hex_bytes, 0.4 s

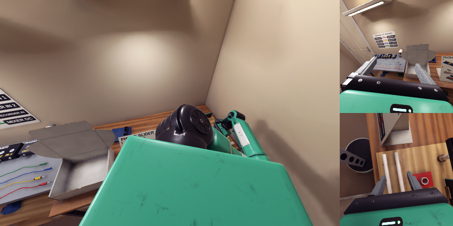R 296 676 450, -45 89 -2, -28 -13 95, 60. L -462 201 -181, -57 27 78, 80 39 45, 110. Base. Head -78 45. Camera 850, 0 71 71, 100 0 0

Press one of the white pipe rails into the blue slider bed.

4DD615A1F7C78377ADB32800800800800800800000800800800800800
